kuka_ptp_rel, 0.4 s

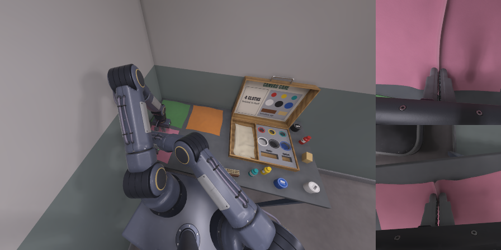R joints -66 96 15 46 -27 60 73, 225 369 13, 0 0 -100, -20 98 0, 3. L joints 24 44 -11 102 -22 25 0, 409 405 13, 0 0 -100, -21 98 0, 2. Torso joints 571. Base. Head 26 54. Camera 37 34 775, 52 25 -81, 44 -90 0

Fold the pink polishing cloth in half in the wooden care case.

R: PTP_REL {A1 -0.07, A2 -2.21, A3 0.09, A4 1.16, A5 0.37, A6 1.05, A7 0.05}
R: GRIP(5.4)
L: PTP_REL {A1 -0.43, A2 -2.90, A3 0.40, A4 0.75, A5 0.09, A6 2.35, A7 -0.71}
L: GRIP(0.0)
